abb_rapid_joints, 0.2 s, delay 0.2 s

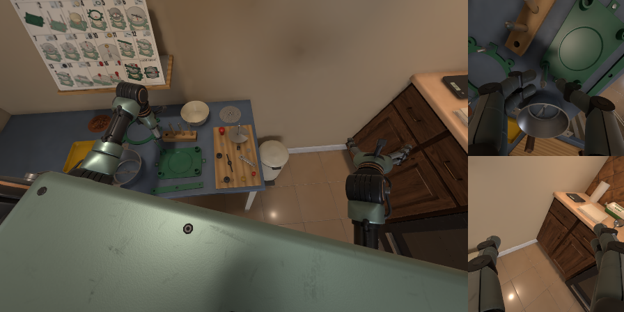R joints -18 12 128 -32 -52 110, 503 -370 333, 83 -44 -33, -30 -87 39, 126, tips 0 -75 146, 12 74 147, -12 74 147. L joints 12 33 87 30 -99 44, 472 450 175, 1 5 -100, -69 -72 -4, 27, tips 0 23 145, 12 -21 147, -12 -21 147. Torso joints 892. Base. Head 13 63. Camera 112 16 833, 44 10 -89, 23 -97 0
T_ROB_R: MoveAbsJ [-17.9,12.1,128.2,-31.8,-52.3,109.5], vmax, fine, tool0;
T_ROB_R: g_MoveTo 126.1;
T_ROB_R: Set_thumb [0.0,-74.9,145.6];
T_ROB_R: Set_index [11.5,73.7,146.7];
T_ROB_R: Set_middle [-11.5,73.7,146.7];
T_ROB_L: MoveAbsJ [11.7,32.9,87.2,29.6,-98.5,44.4], vmax, fine, tool0;
T_ROB_L: g_MoveTo 26.9;
T_ROB_L: Set_thumb [0.0,22.5,145.3];
T_ROB_L: Set_index [11.5,-21.4,146.8];
T_ROB_L: Set_middle [-11.5,-21.5,146.5];
Set_torso [891.6];
Set_base [0.0,0.0,0.0];
Set_head [13.1,62.9];

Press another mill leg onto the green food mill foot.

T_ROB_R: MoveAbsJ [-18.1,12.1,128.3,-31.8,-52.3,109.5], vmax, fine, tool0;
T_ROB_R: Set_index [11.5,73.6,146.8];
T_ROB_R: Set_middle [-11.5,73.6,146.8];
T_ROB_L: MoveAbsJ [26.3,18.2,74.8,14.3,-102.1,41.9], vmax, fine, tool0;
T_ROB_L: g_MoveTo 28.1;
T_ROB_L: Set_thumb [0.0,22.6,145.2];
T_ROB_L: Set_index [11.5,-22.3,146.8];
T_ROB_L: Set_middle [-11.5,-21.7,146.5];
